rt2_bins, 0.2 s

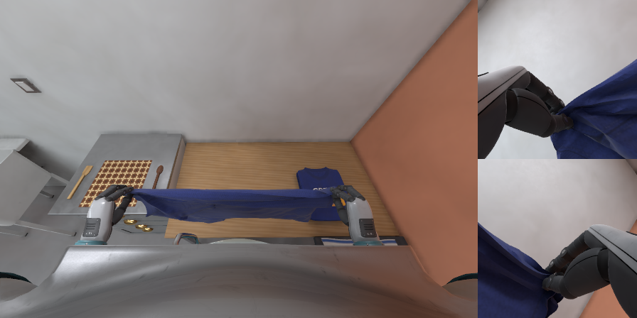R 270 -283 1353, 85 0 -53, 53 0 85, 0, tips 15 36 125, 22 51 126, 5 51 127. L 271 326 1352, 85 -1 -53, -53 0 -85, 0, tips 18 -38 125, 21 -53 126, 6 -51 125. Base. Head 0 55. Camera 82 0 1791, 57 0 -82, 0 -100 0

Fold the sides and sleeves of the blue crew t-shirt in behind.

0 128 128 128 128 128 128 255 128 128 128 128 128 128 128 128 128 128 128 128 128 128 128 255 128 128 128 128 128 128 128 128 128 128 128 128 128 128
